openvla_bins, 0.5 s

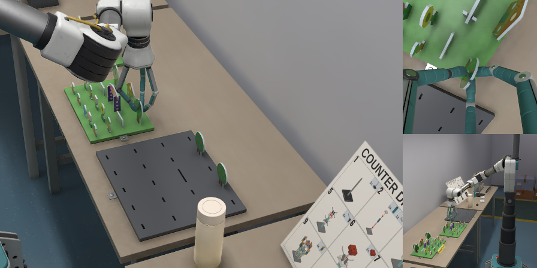R -170 -75 1861, -4 79 61, 91 -22 34, 9, tips 0 -12 198, 8 7 199, -8 6 199. Base. Camera 1124, 5 -80 -60

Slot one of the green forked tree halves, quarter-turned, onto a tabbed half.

177 130 64 127 128 129 26 128 129 129 129 127 128 127 127 129 128 128 128
